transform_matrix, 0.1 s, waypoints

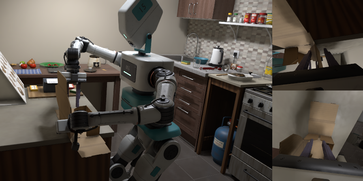R 452 28 932, 5 25 -97, -100 -3 -6, 40. L 508 221 889, 0 -85 -53, 100 0 0, 56. Base. Camera 697 1237 1385, -43 -86 -28, -90 42 9
right matrix: 0.045 -0.998 0.051 0.452 -0.969 -0.031 0.247 0.028 -0.244 -0.060 -0.968 0.932; gripper: 0.040
left matrix: -0.005 1.000 0.000 0.508 0.533 0.003 -0.846 0.221 -0.846 -0.004 -0.533 0.889; gripper: 0.056
base: 0.000 0.000 0.000

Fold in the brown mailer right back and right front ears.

right matrix: 0.044 -0.998 0.038 0.450 -0.968 -0.033 0.251 0.028 -0.249 -0.047 -0.967 0.924; gripper: 0.043
left matrix: 0.153 0.988 0.008 0.502 0.566 -0.081 -0.821 0.257 -0.810 0.130 -0.571 0.919
